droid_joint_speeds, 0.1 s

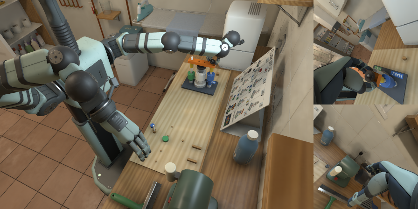R joints 153 28 54 89 67 -23 -31, 537 -189 418, 0 0 -100, 100 0 0, 81, tips 13 -10 103, 18 89 104, 3 90 105, -11 90 102. L joints 105 11 -39 39 54 -100 76, 478 506 213, 1 0 -100, 95 -32 1, 34, tips 12 -16 104, 20 -62 106, 6 -63 105, -9 -34 55. Torso joints 828. Base. Camera 786 -354 883, -44 50 -75, 81 57 -9

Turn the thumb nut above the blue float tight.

[0.01, 0.00, 0.00, 0.00, 0.00, 0.00, 0.00, 0.00, 0.000, 0.000, 0.000, 0.000, 0.000, 0.000, 0.000, 0.000, 0.000, 0.000, 0.000, 0.000, -0.23, 0.47, -0.06, -0.85, -1.03, -0.99, 1.75, 0.58, 0.000, 0.000, 0.000, 0.000, 0.000, 0.000, 0.000, 0.000, 0.000, 0.000, 0.000, 0.000, -0.002, 0.000, 0.000, 0.00]
